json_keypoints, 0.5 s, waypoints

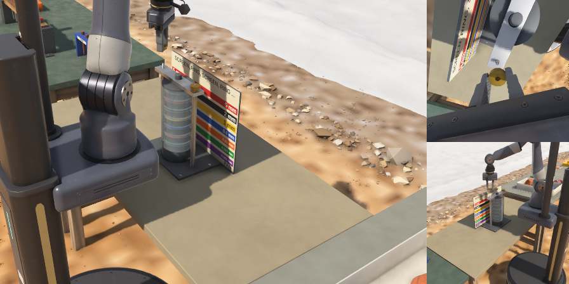R 370 246 369, 1 1 -100, -77 -64 -1, 28. Base. Camera -413 -1075 975, 51 67 -53, 81 -58 5
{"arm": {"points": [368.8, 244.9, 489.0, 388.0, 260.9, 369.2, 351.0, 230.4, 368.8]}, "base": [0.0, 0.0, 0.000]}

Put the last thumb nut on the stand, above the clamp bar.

{"arm": {"points": [370.6, 243.2, 460.9, 385.9, 255.9, 341.0, 356.4, 231.7, 340.8]}}
